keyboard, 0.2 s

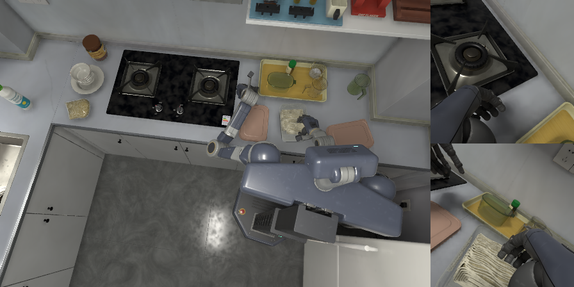R 405 1282 487, -14 98 17, 1 -17 99, 46, tips 15 16 124, 21 77 125, 4 77 125, -13 76 121, -27 75 109. L 156 1274 723, 57 67 47, 82 -42 -40, 62, tips 15 -8 125, 21 -85 125, 4 -85 126, -13 -86 122, -27 -88 109. Base. Camera 1422, -3 95 30, 100 3 0

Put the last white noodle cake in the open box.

R> f5 s1 x15 thumb 1 -2 1 index 0 2 0 middle 0 1 0
